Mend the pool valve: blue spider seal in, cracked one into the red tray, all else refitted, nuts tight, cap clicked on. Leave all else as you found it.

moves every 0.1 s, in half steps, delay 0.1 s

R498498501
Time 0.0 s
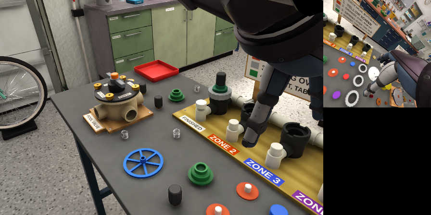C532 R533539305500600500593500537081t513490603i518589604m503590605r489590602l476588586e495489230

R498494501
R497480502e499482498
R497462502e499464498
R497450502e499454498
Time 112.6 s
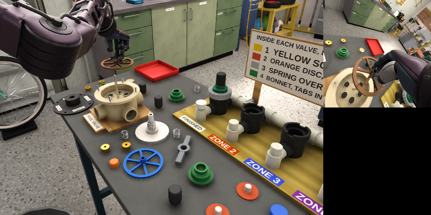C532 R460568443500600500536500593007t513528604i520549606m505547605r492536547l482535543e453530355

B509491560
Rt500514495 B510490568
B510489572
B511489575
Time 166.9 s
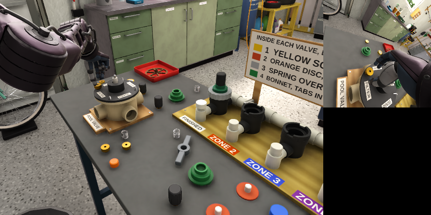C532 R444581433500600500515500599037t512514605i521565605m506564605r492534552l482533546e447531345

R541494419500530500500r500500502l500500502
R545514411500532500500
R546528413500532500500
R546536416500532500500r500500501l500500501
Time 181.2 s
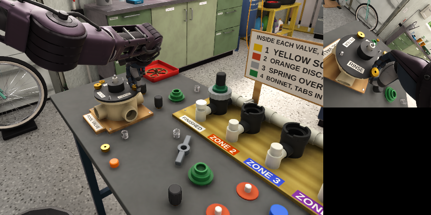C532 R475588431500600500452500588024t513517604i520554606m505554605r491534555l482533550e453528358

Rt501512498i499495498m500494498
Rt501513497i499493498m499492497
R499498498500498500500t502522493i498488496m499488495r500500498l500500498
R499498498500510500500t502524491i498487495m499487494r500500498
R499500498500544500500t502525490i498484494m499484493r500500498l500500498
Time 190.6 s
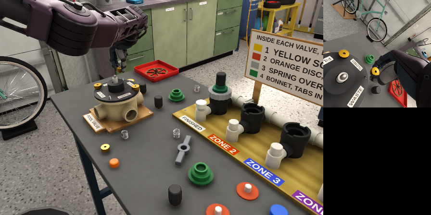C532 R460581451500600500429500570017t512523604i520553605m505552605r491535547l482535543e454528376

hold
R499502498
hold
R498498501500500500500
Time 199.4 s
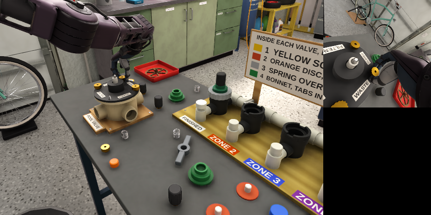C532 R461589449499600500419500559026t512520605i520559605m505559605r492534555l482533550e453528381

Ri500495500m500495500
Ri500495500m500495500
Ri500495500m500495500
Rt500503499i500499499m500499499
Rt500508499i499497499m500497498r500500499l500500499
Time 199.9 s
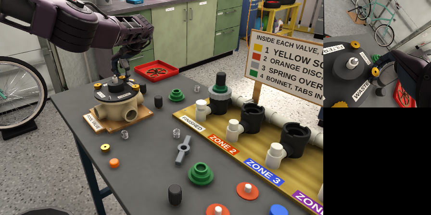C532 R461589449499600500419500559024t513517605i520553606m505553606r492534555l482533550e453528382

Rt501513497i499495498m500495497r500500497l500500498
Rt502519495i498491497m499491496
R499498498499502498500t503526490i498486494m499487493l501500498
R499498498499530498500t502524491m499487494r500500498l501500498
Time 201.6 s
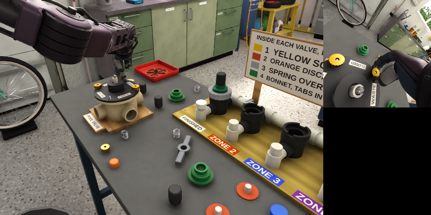C532 R461589449500600500472500596018t506522604i521552605m506555606r492534549l482534544e453528366

R500480500500500500500t504490500i500513500m500509499r500500503l500500503
R499462498500498500500t504494501i498512500r500500503
R496438493500494500500t504498501i498505500m499503500r500500503e516466485
R494430475500488500500l501499503
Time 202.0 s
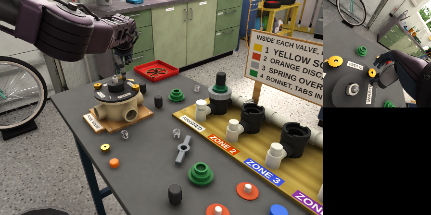C532 R461583449500600500472500596037t510514604i521565605m506564605r492534551l482533546e454527365

R491438446500482500500t502501500r500500502l501499503
R489458417500478500500
R488484396500476500500r500500502
R487504392498476501500
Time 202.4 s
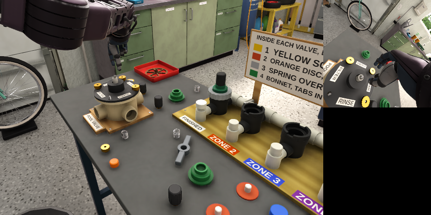C532 R460572437501600500460500591036t512515604i520564605m505564605r492534554l482532549e457518355

R487522392498474501500r500500502
R487534394498474501500
R489542398500476500500
R488550401500476500500
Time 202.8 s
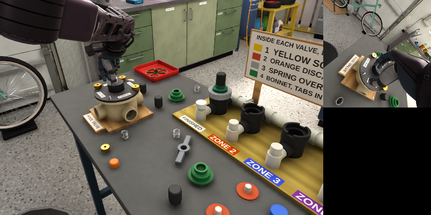C532 R458577414500600500444500583036t512515604i520564605m505564605r492534556l482532550e455511339

R489558405498476501500
R490566411498476501500
R491572420500476500500
R492578429500476500500
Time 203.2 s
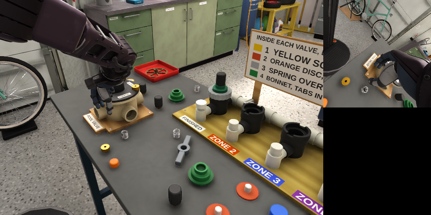C532 R456590395500600500431500572036t512515604i520564605m505564605r492534556l482532550e452507332

R492580448500478500500
R494570466499482498500
R496552483499486498500
R498534494
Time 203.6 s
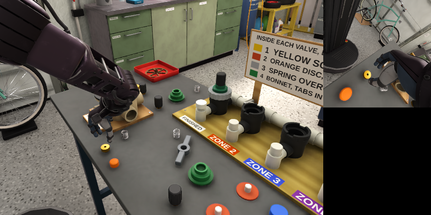C532 R455605385500600501421500562036t512515604i520564605m505564605r492534556l482532550e450515332

R498516501
hold
hold
hold
hold
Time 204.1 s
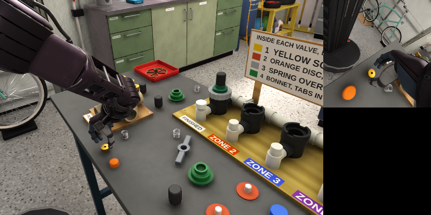C532 R455608385500600500420500560036t512515604i520564605m505564605r492534556l482532550e449518334

hold
R499498503
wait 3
R498510501e503504508
R498520501
R498524501
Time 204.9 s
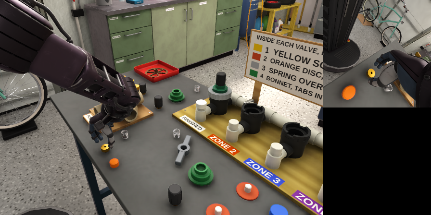C532 R455609385500600500420500560036t512515604i520564605m505564605r492534556l482532550e449519334

R498524501t500505500i500496500m500496500
hold
R498504501500498500500i500496500m500496500
Rt500504500i500496500m500496500
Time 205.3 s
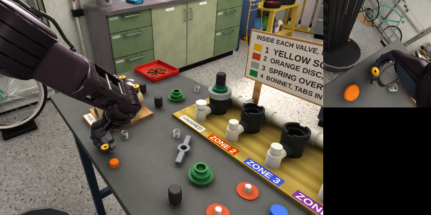C532 R455613385500600500420500560030t513518604i520561605m505561605r492534556l482532550e449522336

Rt500503500i500496500m500496500
Rt500503500i500496500m500496500
Rt500504500i500496500m500496500
Rt500504500i500496500m500496500
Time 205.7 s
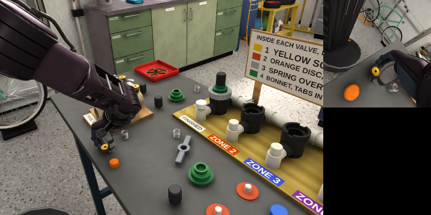C532 R455613385500600500420500560022t513522604i520557605m505557605r492534556l482532550e449522336

Rt500501500i500496500m500496500
Rt500502500i499500500m500499500
Rt501507498i499498499m500498499r500500499
R498488501t501512497i499497499m500497498r500500497l500500498
R499474503t501512497i499495499m500496498
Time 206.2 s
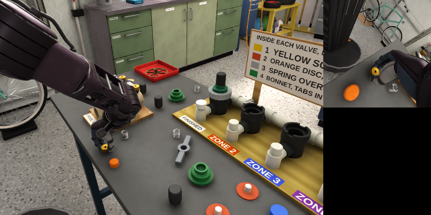C532 R455613385500600500420500560019t513523605i520555605m505554605r492534556l482532550e449522336

R500452519500496500500t501512497i499494499m500494498l501500498
R500432540500490500500i499493498r500500498l501500498
R501422561500488500500r500500498
R501420575500486500500t500511497r499500498l500500498
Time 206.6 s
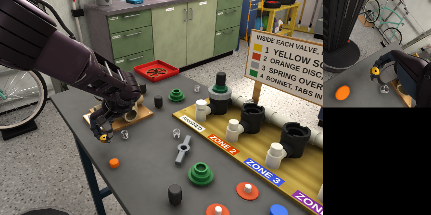C532 R455604388500600500418500557017t513525604i520555606m505554605r492534553l483532547e450517335

R502422584498486501500r499500498l500500498
R503426589498486501500
R501440583500486500500r500500498l500501498
R500456574500488500500
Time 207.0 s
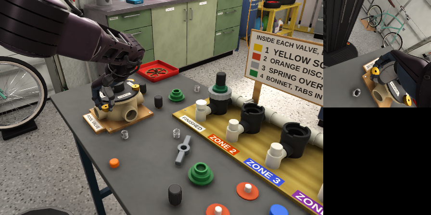C532 R456588405500600500413500549017t512525604i520554605m505554605r492533550l483533545e454516342

R500478555500492500500
R499500532r500501499l500501499
R499508513
R498504504
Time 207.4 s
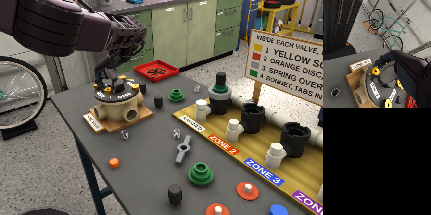C532 R456583416500600499410500543017t512525604i520554605m505554605r492534549l482534544e455520351

hold
Rr500501499l500501500
hold
R497502499
R497506499
R496510500
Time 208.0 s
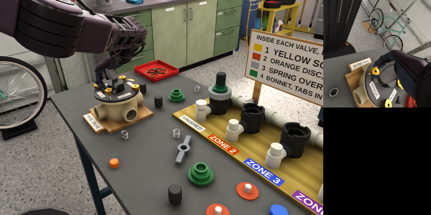C532 R456584417500600500410500543017t512525604i520554605m505554605r492535548l482535543e455520352

R497512502r500501499
R498512501
R498512501500498500500
R497510499
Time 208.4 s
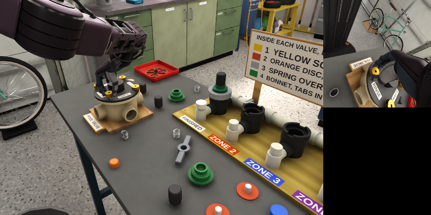C532 R456587417500600500410500543017t512525604i520554605m505554605r492536547l482535543e455521352

hold
hold
R498500501500512500500
R498500501500520500500t501509497i500496499m500496498
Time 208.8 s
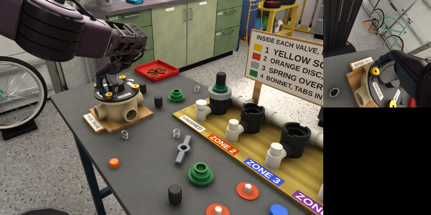C532 R456588417500600500409500542017t512525604i520554605m505554605r492536547l482535543e455522353

R495500503500516500500t500503500i500499500m500499500e502490489
R492500505t500499500i500501500m500501500
Rt500497500i500504500m500504500
Rt500496499i500506500m500506500
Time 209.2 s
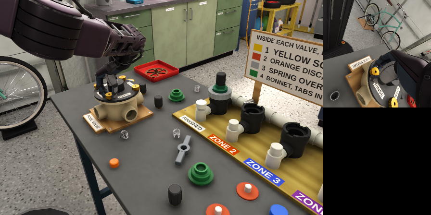C532 R456588417500600500414500551019t512522605i520554605m505554605r492536547l482535543e455521351

Rt501493499i500508500m500509500r500499503l501498502
Rt501493499l500499502
Rt501495500r500498506l500498505
R494500499t500499500l500499504
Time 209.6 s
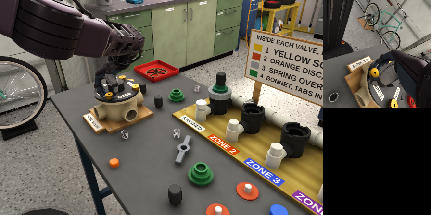C532 R455588417499600500414500551034t513516604i520562605m505562605r492535549l482534544e455521351

R477500498i500501500r500500503l500500502
R462500496r500500503l500500501
R458500505r500500502l500500501
R461500518t501505500
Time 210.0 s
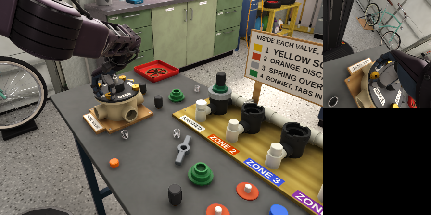C532 R452588417500600500414500551040t512511604i520563605m505564605r492534553l482533548e455520349

R475498531t499507500r500500501l501500502
R493498538t496508500
R513500535t494506500
R530500524t493502500
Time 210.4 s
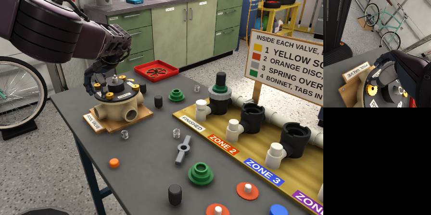C532 R446588421499600500414500551034t517517604i520564605m505564605r492534555l482533550e454522352

R535500503t495498500
R532500487t497496500
R518500472t500496500
R502500466t502496500
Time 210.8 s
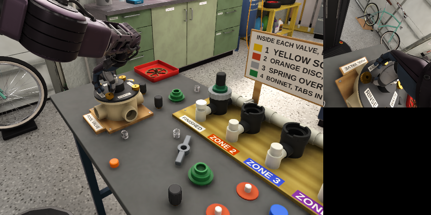C532 R453588423499600500414500551032t510519604i520564605m505564605r492534555l482533550e455523354

R483500470t504496501
R468498480t506498501
R460498497t507502501
R460500516t506505500
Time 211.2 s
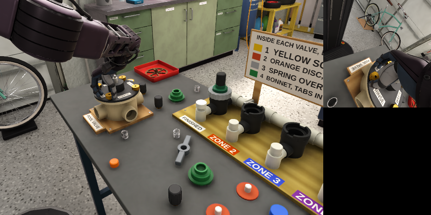C532 R452588417500600500414500551042t509510605i520564605m505564605r492534555l482533550e454521349

R473500532t503507499
R492500539t500508499
R513500535t496507499
R527500523t494503500
